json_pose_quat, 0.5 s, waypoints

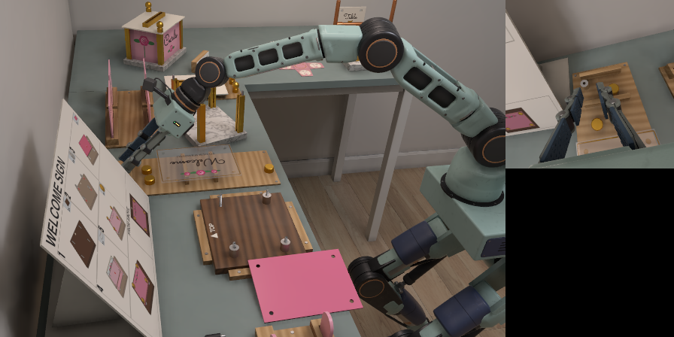R 843 -145 75, 69 3 -73, 6 -100 1, 29. Base. Camera 823 893 761, -21 -80 -57, -97 21 6
{"arm": {"position": [0.843, -0.145, 0.075], "rotation": [0.006, -0.929, -0.027, -0.369], "gripper": 0.029}, "base": [0.000, 0.000, 0.000]}

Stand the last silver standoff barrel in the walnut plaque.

{"arm": {"position": [0.876, -0.131, 0.036], "rotation": [0.006, -0.929, -0.028, -0.370]}}
